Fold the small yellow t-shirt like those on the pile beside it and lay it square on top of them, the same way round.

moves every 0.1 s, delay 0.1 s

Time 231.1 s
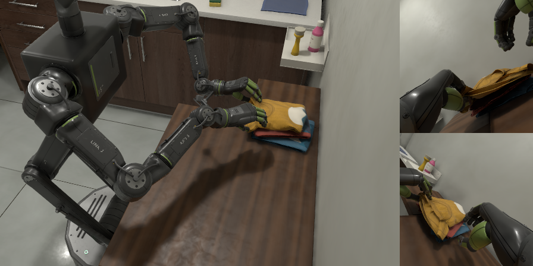C545 R546713471553581524575442532036t515521624i521572625m504572626r487573621l472575609e453695391 L556721515584547472456588515001t515464625i520447626m504449627r488453622l472451610e485672587

R500497489502492492500
R500497490502493493500
R500498494502496496500
R499499498
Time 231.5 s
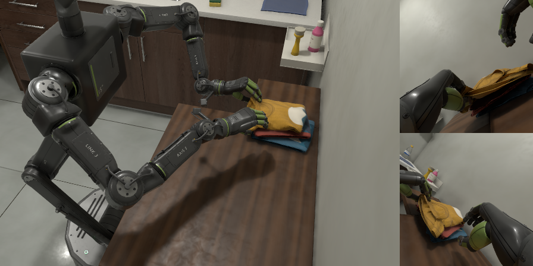C545 R546712467558574533565433537036t515521624i521572625m504572626r487573621l472575609e450695387 L556721515584547472456588515001t515464625i520447626m504449627r488453622l472451610e485672587

hold
hold
hold
hold
R497499506500504500500t500494500i500506500m500506500r500506500l500506500
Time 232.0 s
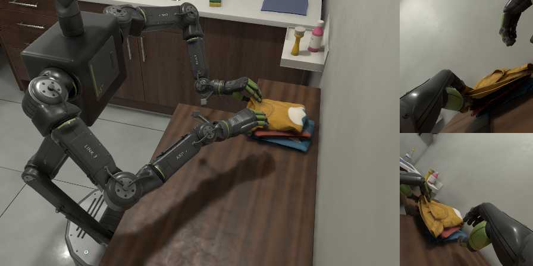C545 R546712467558574533564433537036t515521624i521572625m504572626r487573621l472575609e450695387 L556721515584547472456588515001t515464625i520447626m504449627r488453622l472451610e485672587

R494500512500509501500t500483500i500517500m500517500r500516500l500514500
R493500515500511501500r500516500l501513500
R493500514499511501500
R493500513499510501500e501515522
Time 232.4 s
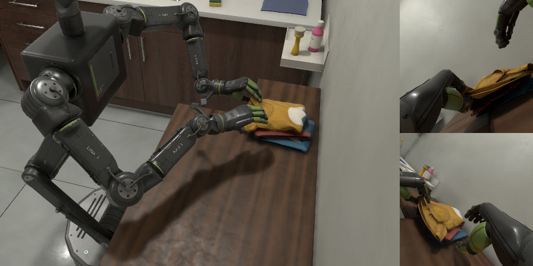C545 R544712472561575524570434527068t515505624i521588625m504588626r487589622l473589609e449704396 L556721515584547472456588515001t515464625i520447626m504449627r488453622l472451610e485672587

R494500513500510500500l500502500e502513523
R494500513500511500500l499503499
R493500514500511501500
R493500514499510501500
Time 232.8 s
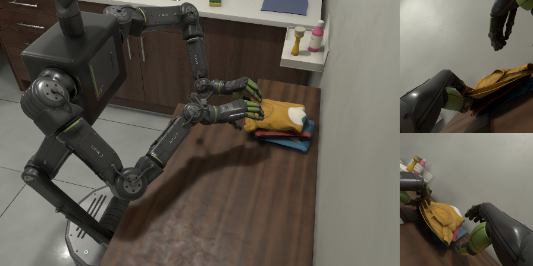C545 R542713478564576514574435516070t515504624i521589625m504589626r487590621l473589609e449710406 L556721515584547472456588515001t515464625i520447626m504449627r488453622l472451610e485673587

R494501513499510501500
R497504511500509501500
R499507508500508501500
R500509507500507501500
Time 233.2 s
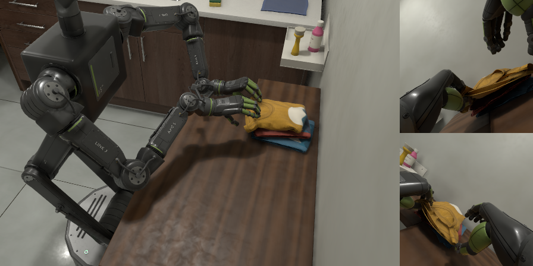C545 R541715483564577505577436506070t515504624i521589625m504589626r487590621l473589609e449713417 L556721515584547472456588515001t515464625i520447626m504449627r488453622l472451610e485673587

R500509507500507501500
R501509508500507501500e503500516
R501509508500506501500e506497514
R501509507500507501500e506496514
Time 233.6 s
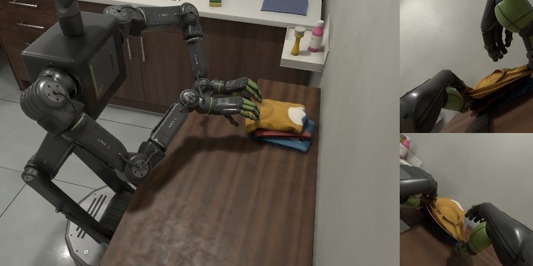C545 R542719486562578499578438498070t515504624i521589625m504589626r487590621l473589609e450714424 L556721515584547472456588515001t515464625i520446626m504449627r488453622l472451610e485673587

R500508506500506501500e505496514
R500504503500504500500e503497509
R499500501
hold
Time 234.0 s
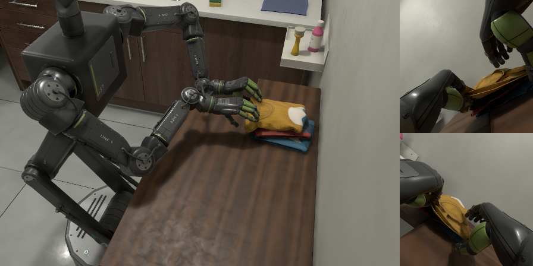C545 R542722488562579494578438493070t515504624i521589625m504589626r487590621l473589609e452713428 L556721515584547472456588515001t515464625i520447626m504449627r488453622l472451610e485673587

hold
R503499499e505496499
R506499498e508492498
R507500498e509491498
